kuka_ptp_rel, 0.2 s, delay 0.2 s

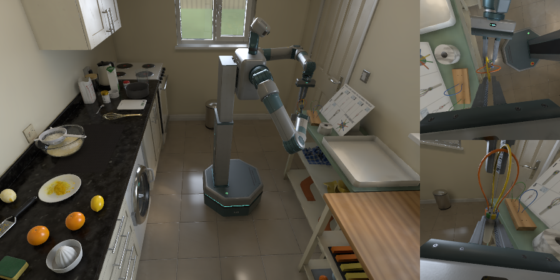R joints 25 50 -59 126 -124 28 -11, 469 -44 15, 33 84 -43, 93 -36 0, 24. L joints 92 16 -91 115 -89 89 3, 472 -14 145, 0 0 -100, -99 12 0, 12. Torso joints 796. Base. Camera -370 -1618 950, 7 81 -58, 100 -8 2

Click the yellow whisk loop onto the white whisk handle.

R: GRIP(14.1)
L: PTP_REL {A1 1.57, A2 0.37, A3 1.42, A4 -0.18, A5 2.20, A6 1.08, A7 -0.26}
